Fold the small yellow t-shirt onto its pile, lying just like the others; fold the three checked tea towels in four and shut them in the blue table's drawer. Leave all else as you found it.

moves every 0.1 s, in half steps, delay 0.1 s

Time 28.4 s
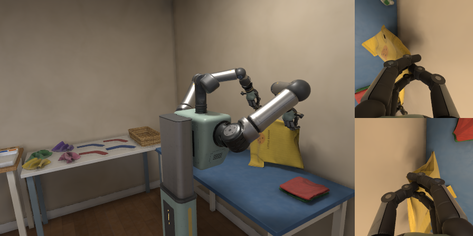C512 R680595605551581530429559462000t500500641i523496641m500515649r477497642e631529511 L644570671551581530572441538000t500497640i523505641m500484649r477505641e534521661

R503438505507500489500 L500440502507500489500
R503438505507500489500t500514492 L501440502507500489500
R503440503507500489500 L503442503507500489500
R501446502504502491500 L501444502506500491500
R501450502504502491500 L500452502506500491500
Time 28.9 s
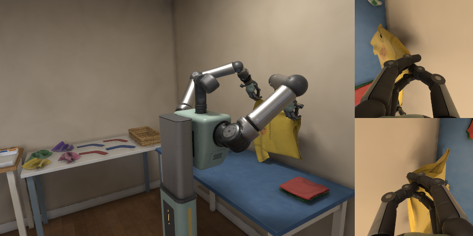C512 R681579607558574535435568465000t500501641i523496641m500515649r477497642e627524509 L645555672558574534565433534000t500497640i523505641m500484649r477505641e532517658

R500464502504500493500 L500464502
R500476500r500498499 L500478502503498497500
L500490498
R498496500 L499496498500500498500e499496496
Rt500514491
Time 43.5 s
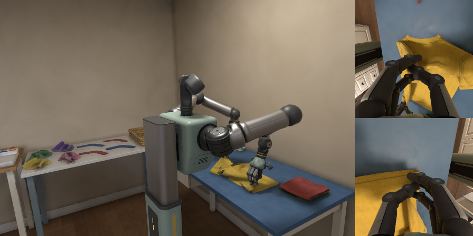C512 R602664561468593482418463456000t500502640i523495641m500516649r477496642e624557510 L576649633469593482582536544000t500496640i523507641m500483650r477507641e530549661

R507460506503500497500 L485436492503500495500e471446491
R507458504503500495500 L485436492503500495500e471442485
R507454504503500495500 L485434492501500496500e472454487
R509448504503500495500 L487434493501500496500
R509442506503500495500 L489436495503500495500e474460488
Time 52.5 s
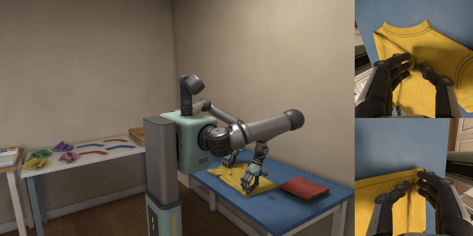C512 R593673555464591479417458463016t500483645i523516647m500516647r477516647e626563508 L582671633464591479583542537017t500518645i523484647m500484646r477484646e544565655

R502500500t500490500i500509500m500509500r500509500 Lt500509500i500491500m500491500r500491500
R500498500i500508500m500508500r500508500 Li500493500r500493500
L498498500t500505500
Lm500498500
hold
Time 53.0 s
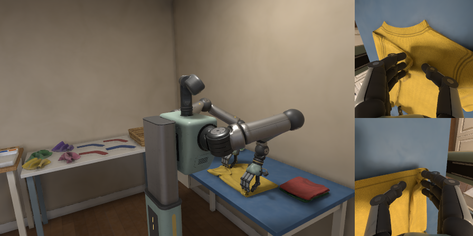C512 R594673555464591479417458463035t500473645i523526647m500526647r477526647e626563508 L583671633464591479583542537035t500527645i523475647m500475646r477475647e544565655

hold
R502494500 L502494500
R505488503500500498500e497488505 L507488504500502498500
R517478508503500495500e493478504 L517478508503502495500
R526468510504500491500 L528468513504500491500
R538464515507500487500 L539464517507498487500
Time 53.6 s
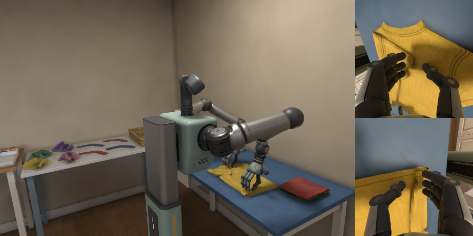C512 R597670556466592480416461463036t500472645i523526647m500526647r477526647e625559508 L586668635466592480584539537036t500528645i523474647m500474646r477474647e544562654

R543466518508500485500 L547468519509500486500
R548470522510500484500 L553472519510500484500
R554474523510500482500 L555476519510500482500
R557476521510500482500 L556480517510500482500
R556478523510500482500 L557482518510500482500
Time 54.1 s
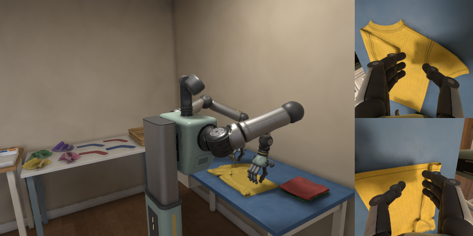C512 R610662562480597488411477460036t500472645i523526647m500526647r477526647e623553505 L600661640480597488589523540036t500528645i523474647m500474646r477474647e545558651

R558482524510500482500 L560484516510500482500
R560484524510500482500e494486507 L562486515511500480500e520514484
R556488523510500482500 L559490512510500482500
R552492523508500483500 L553494510509500486500
R539496517507500489500e506516501 L539496507507500489500
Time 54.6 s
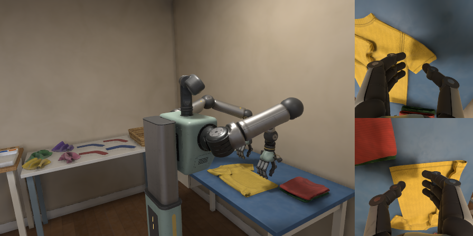C512 R626658569495600498409495459036t500472645i523526647m500526647r477526647e622550505 L617658645496600497591505541036t500528645i523474647m500474646r477474647e549559647

R524498510504500493500e509522498 L524498504504500493500
R510498502 L510498502503500495500
hold
hold
R498498500
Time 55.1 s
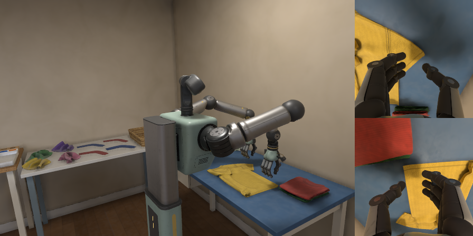C512 R631658571500600500409500459036t500472645i523526647m500526647r477526647e623552504 L622658646500600500591500541036t500528645i523474647m500474646r477474647e550559646

hold
hold
hold
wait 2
R498502501 L496502501
R498506501 L496506499
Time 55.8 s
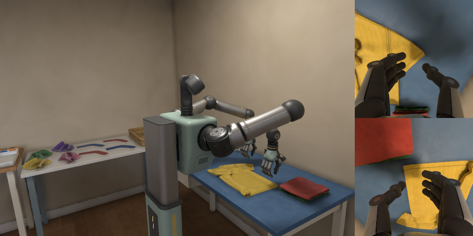C512 R632658571500600500409500459036t500472645i523526647m500526647r477526647e623552505 L622658646500600500591500541036t500528645i523474647m500474646r477474647e550560646

R498512500 L498514500
R500518500 L499518498
R500526502 L499526498
R500532502 L499534498
R500538502 L498540500
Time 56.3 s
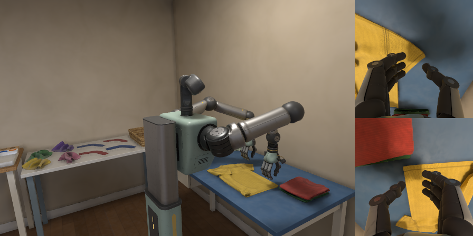C512 R632663572500600500409500459036t500472645i523526647m500526647r477526647e624556506 L622663645500600500591500541036t500528645i523474647m500474646r477474647e551564646

R500542502 L498540500e511544498
R498540501 L498538500
R498534500 L496536499
R498528500 L496528499
R497522497 L496522499
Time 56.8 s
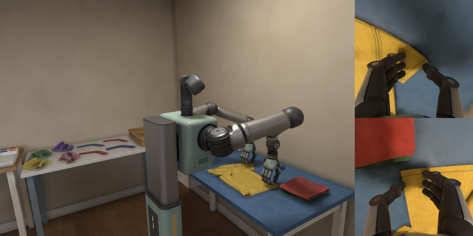C512 R632674572500600500409499459036t500472645i523526647m500526647r477526647e626562509 L623674645500600500591500541036t500528645i523474647m500474646r477474647e553572646

R498514500 L498514500
R498508500 L498508500
Rt500500499
R498506500 L498504500
Lr500499500
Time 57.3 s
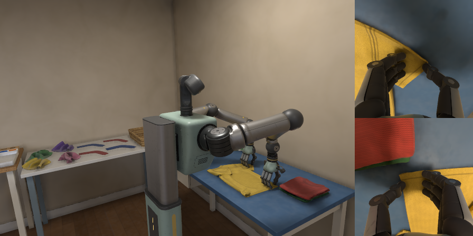C512 R632676572499600500409499459035t500473645i523525646m500525646r477525646e626564509 L623676645500600500591499541036t500528645i523474646m500474646r477474646e553573645

hold
R498504500500500498500t500501500i500499500m500499500r500499500 Lt500499500i500501500m500501500r500501500
Rt500503500 Lt500497499
Rt500509498i500496499m500496499r500496499 Lt500491498i500504499m500504499r500504499
Rt500514496i500493499m500493499r500493499 Lt500486496i500507499m500507499r500507499
Rt500517494i500491498m500491498r500491498 L498504500t500483495i500509498m500509498r500509498
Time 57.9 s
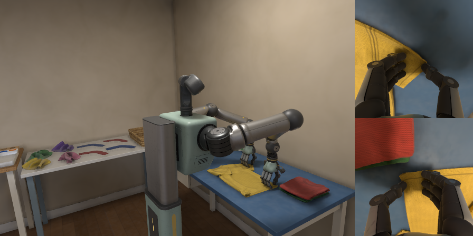C512 R632676572500600500409500459025t500479643i523522645m500522645r477523645e626564509 L623676645500600500591500541026t500521643i523477646m500477646r477477646e553573645

Rt500516494i500490498m500490498r500490498 Lt500483494i500511498m500510498r500510498
Rt500512496i500492498m500491498r500491498 Lt500487495i500510498m500509498r500509498
Rt500506498i500494499m500494499r500494499 Lt500492498m500507499
Rt500501502i500497501m500497501r500497501 Lt500499501i500503500m500503500r500503500
Rt500496504i500500502m500500502r500500502 Lt500504503i500500501m500501501r500500501
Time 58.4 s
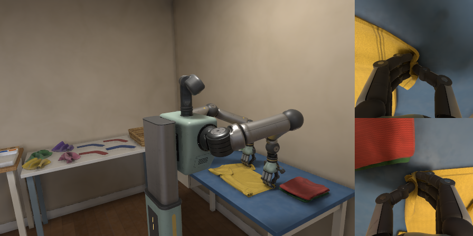C512 R632676572500600500409500459002t500493639i523512644m500513644r477512644e626564509 L623677645500600500591500541002t500506639i523488644m500487644r477488644e553573645

Lt500505504r500499502
Rt500496503m500500501 Lt500505504i500498502m500499502r500498502
Rt500499502i500500501m500499501r500500501 Lt500500501i500501501m500501501r500501501
Rt500499501 Lt500498499i500502500m500502500r500502500
Rt500503499i500498500m500497500r500498500 Lt500492497i500505499m500505499r500505499
Rt500507497i500496499m500495499r500496499 Li500505499m500505499
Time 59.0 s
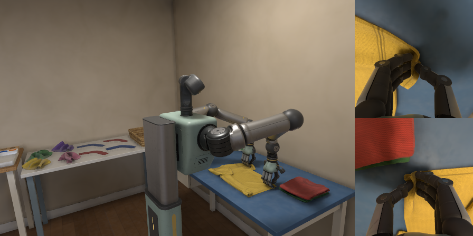C512 R632676572500600500409500459004t500490643i523511645m500512645r477512645e626564509 L623676645500600500591500541003t500509642i523489645m500488645r477489645e553573645

Rt500512494i500493498m500493498r500493498 Lt500488495i500507498m500508498r500507498
Rt500513494i500493498m500492498r500492498 Lt500487494i500507498m500510497r500507498
Rt500515492i500492497m500490496r500492497 Lt500486493i500507498m500511497r500507498
Rt500515492m500489496r500494498 Lt500486492m500512496r500505498
Rt500515492i500495499m500488496 Lt500485492i500504499m500513496r500504499
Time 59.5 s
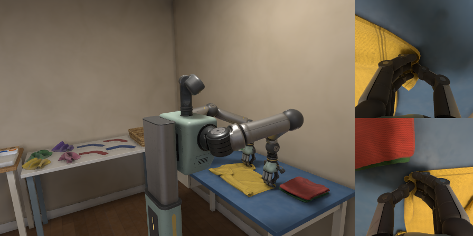C512 R632676572500600500409500459000t500494642i523503643m500511645r477504643e626564509 L623676645500600500591500541000t500506641i523498643m500488645r477497643e553573645

Rt500515492r500496499
Rm500487496 Lm500514496
Rt500516492 Lt500485492
Rm500486496r500497499 Li500502499r500502499
Rt500516491i500498499 Lm500515495
R497502497t500516491m500485495r500497499 L494498499t500484491
R495498497r500497499 L492494498
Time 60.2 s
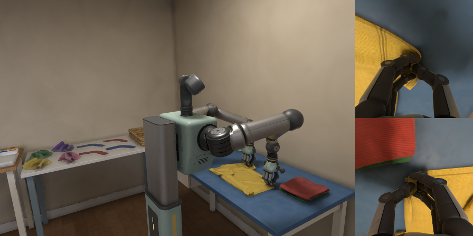C512 R632676572500600500409500459000t500495642i523499642m500512646r477501643e626564509 L623676645500600500591500541000t500504642i523501642m500487646r477500642e553573646

R493492496500500498500 L490482498500500498500
R493484496503500495500t500516491 L487468495503500497500i500501500m500517494r500502500
R493478496503500495500t500516491i500499500m500484494 L485460494503500495500i500502500m500518493
R491478496503500495500i500498500m500483494r500498499 L487460495503500495500t500488493m500519493
R492482498 L489470495501500496500
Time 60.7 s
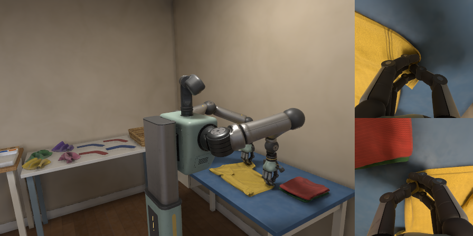C512 R631673571503600502409504459000t500497641i523498642m500514647r477499642e626561506 L620670645503600502591496541000t500500640i523502642m500485648r477502642e549567650

R496490499m500481493r500498499 L493482496m500520493
R496496499t500514492 L496492499i500501500r500502500
R498498500r500498500 Lr500502499
Ri500499500 Lt500489494i500501500m500521492
hold
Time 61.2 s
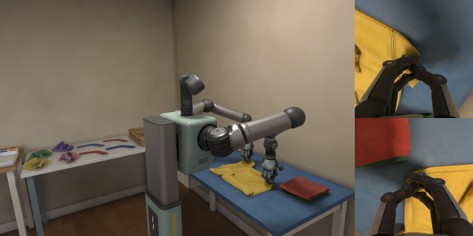C512 R631671571504600503409505459000t500499641i523497642m500515648r477498642e626560506 L620666644504600502591495541000t500499639i523503642m500485649r477503642e547565651

Rr500497499
Rt500514492m500479493 Lt500488493i500501499r500501500
hold
Ri500499499m500479492 Li500501500
R496498499t500514491i500498499r500498499 Lm500522491r500501500
Rm500478491
Li500501500
Lt500488493
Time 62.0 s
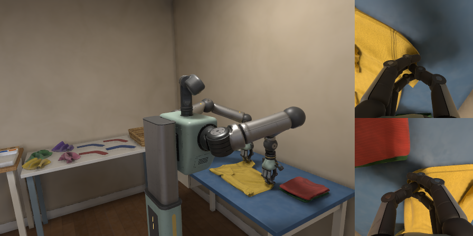C512 R630671571504600503409505459000t500500641i523495641m500515649r477496642e626560506 L620666644504600502591495541000t500498640i523505642m500484649r477504642e547565651

L496498499500500498500
R498498500500500498500 L496494499r500501500
R496496499 L494488499502500499500m500523491
R494494499503500497500 L487480495503500497500i500501500r500502499
R493492496503500495500 L481472493503500495500
R491490496504500493500 L473466492503500495500
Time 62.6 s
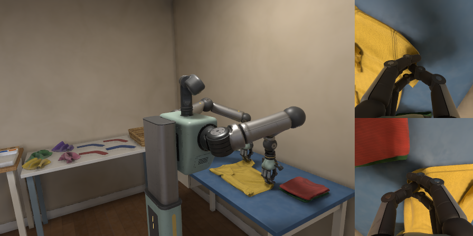C512 R630670571507600504409508459000t500500641i523494641m500515649r477496642e626560504 L618663644507600504591492541000t500498640i523506642m500484649r477505642e544562654

R491488496504500493500 L470462489503500495500
R489490495506500493500e497490495 L468464486504500493500
R489492495506500493500e497490495 L466468486504500493500
R489492495504500493500e499496496 L462472485504500493500
R491492496504500493500 L460476485504500493500t500488493
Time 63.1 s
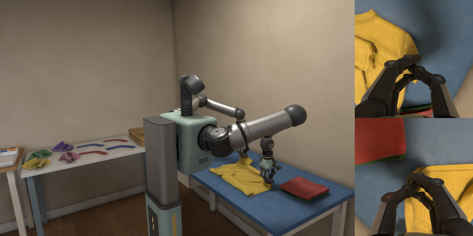C512 R628668570513599508410515459000t500500641i523494641m500515649r477496642e625557502 L610655641513599508590485541000t500498640i523506642m500484649r477506641e535556660

R489494495504500493500 L457480484504500493500
R489496493504500491500 L455482483504500493500
R489496493504500491500 L453484481504500493500
R489496493504500493500 L454488479506500493500t500488492
R489498495506500493500 L454494479506500493500e479490510
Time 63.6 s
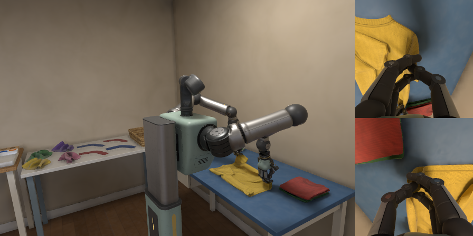C512 R625667569520597512411523460000t500500641i523494641m500515649r477496642e625556500 L599650636520597512589477540000t500498640i523506642m500484649r477506641e526552665

R489500495506500493500 L455498481504500493500e479492510
R489500493504500493500 L453504481503500495500
R489502495504500493500 L451510480503500495500
R487502495504500493500 L454514479503500495500
R487504495504500493500 L456518479504500493500
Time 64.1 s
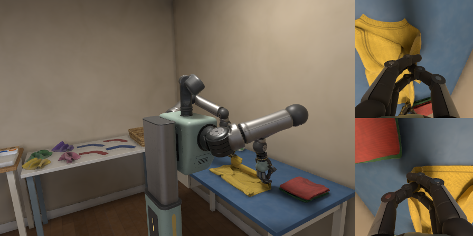C512 R623668568526595516413530461000t500500641i523494641m500515649r477496642e625557500 L587651631526595515587470539000t500498640i523506642m500484649r477506641e521552668

R487504495504500493500 L457520482504500493500
R489504495504500493500e504512501 L459520482503500495500
R489504495503500495500e507522496 L463522483503500495500
R489506493503500495500e507526496 L467526484503500495500
R487508493503500495500e503518503 L468532486503500495500
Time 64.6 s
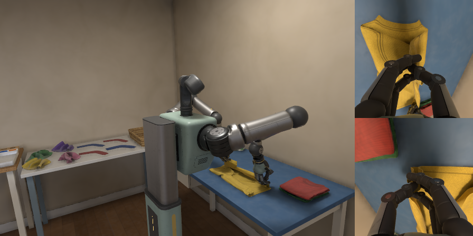C512 R620669567532593519415537462000t500500641i523494641m500515649r477496642e626561500 L577657627532593519585463538000t500498640i523506642m500484649r477506641e522555669

R487510495503500495500e503514505 L470536487503500495500
R489510495503500495500 L472536489503500497500
R491508496 L478534491503500497500
R493506496501500496500t500514491 L485526492
R494504499 L489516493e514512493
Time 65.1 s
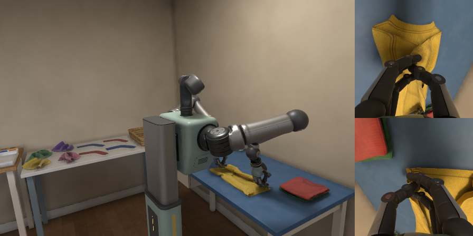C512 R618672566536591521417541463000t500500641i523494641m500515649r477496642e627563501 L570667624536591521583459537000t500498640i523506642m500484649r477506641e527562668

L493508496500500498500e507502496
Le500502500
hold
R499498498
hold
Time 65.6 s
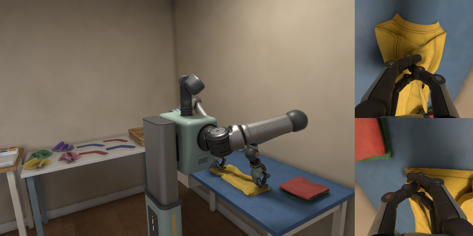C512 R618672566536591521417542463000t500500641i523494641m500515649r477496642e627563502 L569668624537591521583458537000t500498640i523506642m500484649r477506641e528562667

hold
hold
R497500497 L500502500
R495500497 L503506503
R493500496 L505506503
R493500496 L503504503
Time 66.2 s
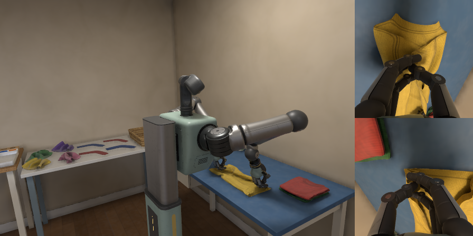C512 R617672565536591521417542463000t500500641i523494641m500515649r477496642e627564502 L570669624537591521583458537000t500498640i523506642m500484649r477506641e528563668

L502502500
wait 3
R498500500
Lt500488493m500524491
R497498497t500508495i500504502m500482493r500502501 L497498497t500494497i500497502m500520493r500496502
R495498497t500499501i500509505m500488496r500508504 L495498497t500503501i500491503m500514495r500491504
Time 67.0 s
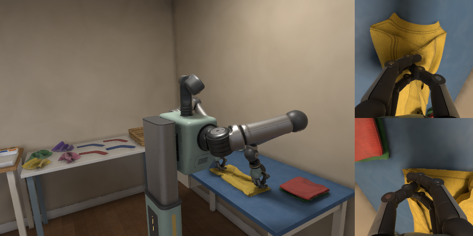C512 R616673565536591521417542463000t500500641i523494641m500515649r477496642e627564502 L571670625537591521583458537000t500498640i523506642m500484650r477506641e528563668

R493498496t500488504i500516506m500496498r500515505 L493498496t500514505i500484505m500506497r500484506
R493498496t500490504i500511504m500493497r500511504 Lt500511505i500490504m500509497r500490504
R493496496t500487504i500510502m500497497r500509502 L495498497t500515505i500491502m500506496r500491502
R492496498t500492502i500503500m500497498r500502500 L495498497i500497501m500505497r500497501
R492498498i500505500m500503500r500504500 L495498497t500511501i500494500m500500497r500495500
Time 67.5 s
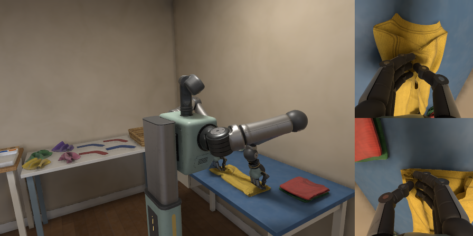C512 R615672564536591521417542463003t500489645i523510647m500510646r477510647e627564503 L570670624537591521583458537002t500511645i523492646m500491647r477492646e528563668

R493498496t500499500i500501500m500502501r500501500 L495498497t500501500i500498500m500499500r500498500
R493498496t500497499i500505500m500505500r500505500 L495498497t500501499i500495500m500494501r500496500
R495498497t500500499i500501500m500502500r500502500 L495498497t500499499i500497500
R493498496t500496499i500504500m500505500r500505500 L493498496t500503499i500494500m500493501r500494500
R493498496t500499500i500501500m500502500r500502500 L493498496t500501500i500498500m500498501r500498500
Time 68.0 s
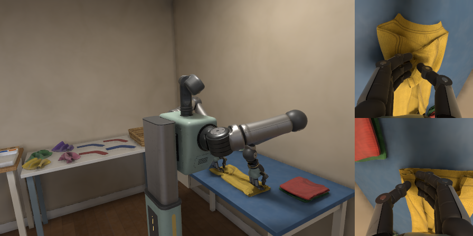C512 R614672564536591521417542463010t500485645i523513646m500513646r477513646e627564503 L569670623537591521583458537010t500515645i523487647m500487646r477487647e528563667

R492496498t500495500i500505500m500505500r500505500 L495498497t500504500i500496500m500496500r500496500
R492496498t500498500i500502500m500502500r500502500 L495498497t500502500i500499500m500498500r500498500
R493498496t500495500i500505500m500505500r500505500 L495498497t500505500i500495500m500495500r500495500
R495498497t500493500i500507500m500507500r500507500 L495498497t500507500i500493500m500492500r500493500
Rt500491500i500509500m500509500r500508500 Lt500509500i500491500m500491500r500491500
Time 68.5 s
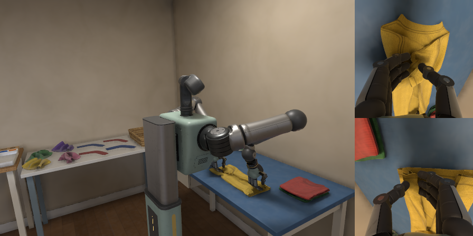C512 R612672563536591521417542463020t500480645i523518647m500518646r477519646e627563504 L567669623537591521583458537020t500520645i523482647m500482647r477482647e529563667

hold
hold
Rm500501500
Rr500501500
hold
R493494496500500502500 L495492497500500502500
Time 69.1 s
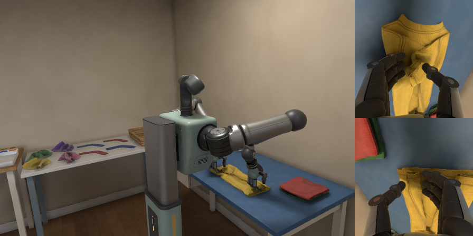C512 R612672563536591521417542463036t500472645i523526647m500526646r477526647e627563504 L567669623537591521583458537036t500528645i523474647m500474647r477474647e529563667

R487488493499500506500 L491486494497500505500
R481476492493500511500 L485472492493500511500
R476462490490500518500 L481460492490500518500
R483448492489506522500 L483450492488506524500
R497436495488514526500e487454466 L491444494490514526500
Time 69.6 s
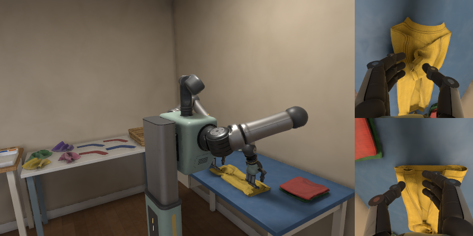C512 R608664561525596515412529462036t500472645i523526647m500526646r477526647e625557499 L564662621525596514588471538036t500528645i523474647m500474647r477474647e522556669

R506434499490518526500e487458468 L497444497490518524500
R511440498491518522500e490470473 L499452498491516522500
R511454498494514517500e492480482 L499466498492512517500
R506470499495508511500 L499478498495508511500
R502484499 L498488500
